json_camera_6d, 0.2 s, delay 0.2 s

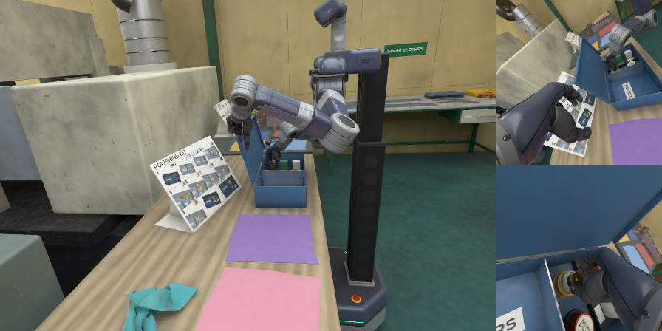R 128 6 1429, 8 93 35, -55 -25 80, 20, tips 17 28 124, 17 65 125, 4 62 125, -10 43 56, -22 42 51. L -11 -83 982, 4 86 51, 20 49 -85, 55, tips 15 -12 124, 24 -82 125, 6 -82 125, -10 -40 66, -21 -40 60. Base. Camera 603, -8 -93 -35
{"right": {"position": [0.128, 0.006, 1.429], "rotation": [-0.833, 0.259, -0.489, -0.547, -0.253, 0.798], "gripper": 0.020, "thumb": [0.017, 0.028, 0.124], "index": [0.017, 0.065, 0.125], "middle": [0.004, 0.062, 0.125], "ring": [-0.010, 0.043, 0.056], "little": [-0.022, 0.042, 0.051]}, "left": {"position": [-0.011, -0.083, 0.982], "rotation": [0.979, -0.136, 0.151, 0.199, 0.492, -0.847], "gripper": 0.055, "thumb": [0.015, -0.012, 0.124], "index": [0.024, -0.082, 0.125], "middle": [0.006, -0.082, 0.125], "ring": [-0.010, -0.040, 0.066], "little": [-0.021, -0.040, 0.060]}, "base": [0.000, 0.000, 0.000]}

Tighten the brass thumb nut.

{"right": {"position": [0.128, 0.007, 1.429], "rotation": [-0.911, 0.209, -0.355, -0.404, -0.286, 0.869], "gripper": 0.005, "thumb": [0.030, 0.068, 0.104], "index": [0.020, 0.041, 0.116], "middle": [0.005, 0.047, 0.117], "ring": [-0.010, 0.043, 0.056], "little": [-0.022, 0.042, 0.050]}, "left": {"position": [-0.011, -0.084, 0.982], "rotation": [0.979, -0.137, 0.151, 0.200, 0.492, -0.847], "gripper": 0.055, "thumb": [0.015, -0.011, 0.125], "index": [0.024, -0.082, 0.125], "middle": [0.006, -0.081, 0.125], "ring": [-0.010, -0.040, 0.066], "little": [-0.021, -0.039, 0.060]}, "base": [0.000, 0.000, 0.000]}
